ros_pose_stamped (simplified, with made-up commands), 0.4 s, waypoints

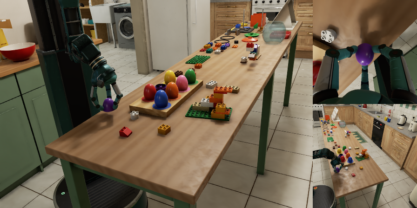R 372 -38 48, 0 0 -100, -91 -42 0, 43, tips 0 -28 152, 25 14 152, -28 16 152. Base. Camera 1286 -474 487, -74 53 -41, 61 79 -8
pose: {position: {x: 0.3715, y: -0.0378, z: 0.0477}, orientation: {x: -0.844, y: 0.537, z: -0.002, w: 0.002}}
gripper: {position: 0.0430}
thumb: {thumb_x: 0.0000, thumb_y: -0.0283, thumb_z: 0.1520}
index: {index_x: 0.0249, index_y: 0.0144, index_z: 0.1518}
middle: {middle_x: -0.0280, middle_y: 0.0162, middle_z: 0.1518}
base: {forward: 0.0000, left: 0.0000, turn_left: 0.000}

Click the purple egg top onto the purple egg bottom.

pose: {position: {x: 0.3710, y: 0.0290, z: 0.1136}, orientation: {x: -0.903, y: 0.429, z: 0.001, w: -0.002}}
gripper: {position: 0.0280}
thumb: {thumb_x: 0.0000, thumb_y: -0.0082, thumb_z: 0.1435}
index: {index_x: -0.0006, index_y: 0.0003, index_z: 0.1388}
middle: {middle_x: -0.0033, middle_y: 0.0019, middle_z: 0.1402}
